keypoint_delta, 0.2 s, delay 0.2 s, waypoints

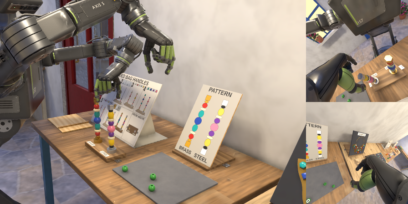R 20 147 863, -1 100 0, 97 1 -24, 20, tips 15 22 125, 15 72 125, 6 43 73, -10 40 66, -21 39 59. L -167 299 1103, 1 100 0, 81 -1 59, 47, tips 15 -5 124, 15 -89 125, 6 -43 74, -10 -40 66, -22 -39 59. Base. Camera 547, 0 27 96, 100 -2 0

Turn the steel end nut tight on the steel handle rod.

R500500501496501500505501498t500500500i500500500m500500500r500500500l500500500 L451480549494500499502500505t500500500i500500500m500500499r500500499l500500500 B500500500
